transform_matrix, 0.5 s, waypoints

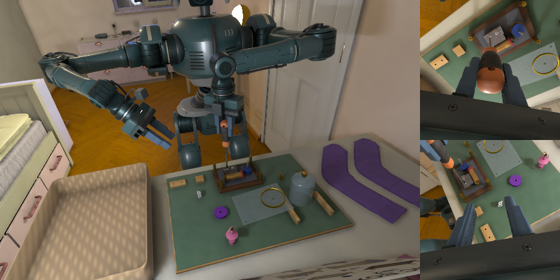R 411 -214 231, 22 69 -69, 95 -31 0, 41. L 375 -34 204, 0 1 -100, 70 72 1, 30. Base. Camera 993 -201 590, -82 15 -55, 23 97 -7
right matrix: 0.212 0.952 0.220 0.411 0.661 -0.305 0.686 -0.214 0.720 0.000 -0.694 0.231; gripper: 0.041
left matrix: -0.716 0.698 0.001 0.375 0.698 0.716 0.009 -0.034 0.006 0.007 -1.000 0.204; gripper: 0.030
base: 0.000 0.000 0.000

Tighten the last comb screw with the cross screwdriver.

left matrix: -0.956 -0.293 -0.001 0.375 -0.293 0.956 0.011 -0.031 -0.002 0.011 -1.000 0.204; gripper: 0.000
